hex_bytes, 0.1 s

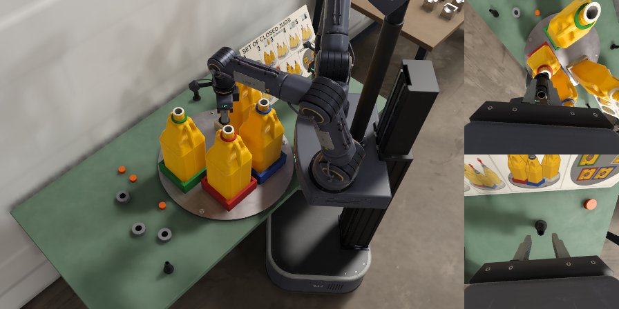R 366 1537 1498, 0 100 0, 69 0 73, 42. L -27 1169 989, 0 100 0, -7 0 100, 20. Base. Camera 1620, 0 81 58, 100 0 0

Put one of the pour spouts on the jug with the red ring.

8008008008008008009E47E18217F3800800800FFF800800800
